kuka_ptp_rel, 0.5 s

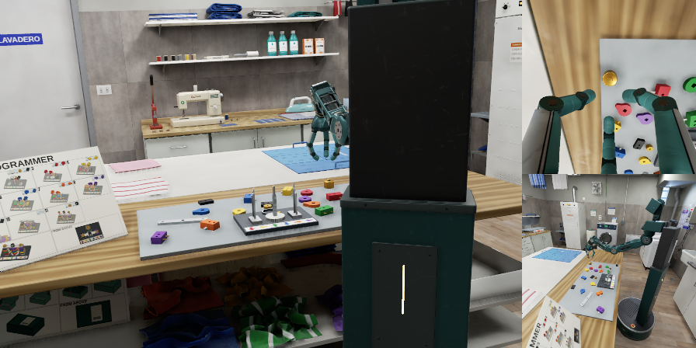R joints -32 58 60 -17 -82 -156, 622 303 133, 1 0 -100, -100 -9 -1, 48, tips 0 -32 153, 28 16 152, -28 16 152. Torso joints 627. Base. Camera -1010 -24 473, 92 32 -23, 32 -95 -5

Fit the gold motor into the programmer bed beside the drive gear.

PTP_REL {A1 0.02, A2 0.04, A3 -0.05, A4 0.01, A5 0.01, A6 -0.01}
GRIP(47.9)
SET_torso({t1 -44.8})
